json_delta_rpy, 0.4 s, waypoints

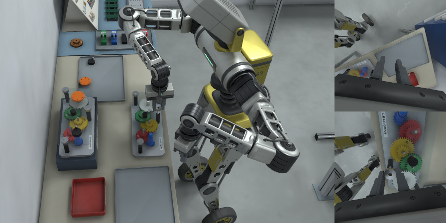R 295 -37 966, 0 0 -100, 99 -16 0, 26. L 333 325 1122, 0 0 -100, 80 59 1, 26. Base. Camera 726 1016 2261, -27 -60 -76, -93 36 5

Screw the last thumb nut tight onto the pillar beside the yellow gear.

{"right": {"position": {"x": 0.7, "y": -0.5, "z": -14.9}, "grip": 0.00}, "left": {"position": {"x": 0.2, "y": 0.3, "z": -0.2}}, "base": {"forward": -0.1, "left": 0.0, "turn_left": 0.0}}
